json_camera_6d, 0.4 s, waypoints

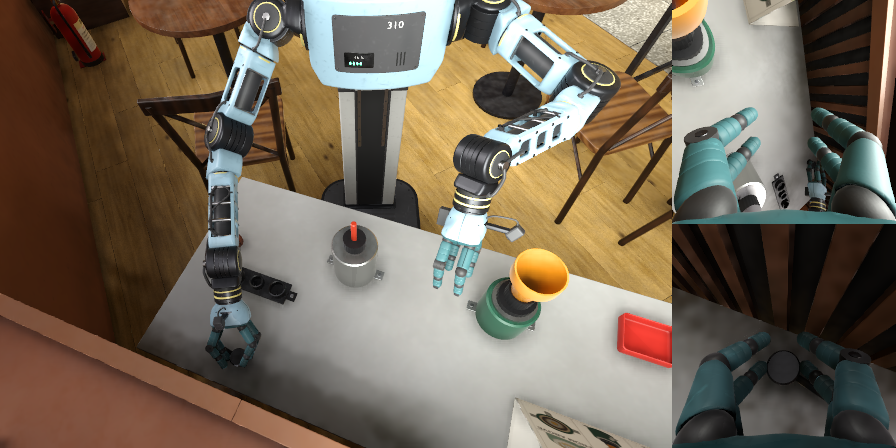R -225 301 897, 8 99 12, -100 8 2, 27, tips 19 -22 131, 19 21 130, -19 25 131, -19 -27 131. L 215 94 732, -8 90 42, -51 33 -80, 55, tips 19 36 131, 19 -35 131, -19 -35 131, -19 36 131. Base. Camera 960, -5 -51 -86
{"right": {"position": [-0.225, 0.301, 0.897], "rotation": [-0.008, 0.124, -0.992, -0.997, 0.080, 0.018], "gripper": 0.027, "thumb": [0.019, -0.022, 0.131], "index": [0.019, 0.021, 0.130], "middle": [-0.019, 0.025, 0.131], "ring": [-0.019, -0.027, 0.131]}, "left": {"position": [0.215, 0.094, 0.732], "rotation": [0.856, 0.280, -0.435, -0.511, 0.327, -0.795], "gripper": 0.055, "thumb": [0.019, 0.036, 0.131], "index": [0.019, -0.035, 0.131], "middle": [-0.019, -0.035, 0.131], "ring": [-0.019, 0.036, 0.131]}, "base": [0.000, 0.000, 0.000]}

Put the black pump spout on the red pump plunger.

{"right": {"position": [-0.209, 0.246, 0.840], "rotation": [-0.008, 0.123, -0.992, -0.997, 0.080, 0.018], "gripper": 0.032, "thumb": [0.019, -0.024, 0.131], "index": [0.019, 0.024, 0.131], "middle": [-0.019, 0.023, 0.131], "ring": [-0.019, -0.022, 0.131]}, "left": {"position": [0.215, 0.094, 0.732], "rotation": [0.856, 0.280, -0.435, -0.511, 0.326, -0.795], "gripper": 0.056, "thumb": [0.019, 0.036, 0.131], "index": [0.019, -0.036, 0.132], "middle": [-0.019, -0.036, 0.132], "ring": [-0.019, 0.036, 0.131]}, "base": [0.000, 0.000, 0.000]}
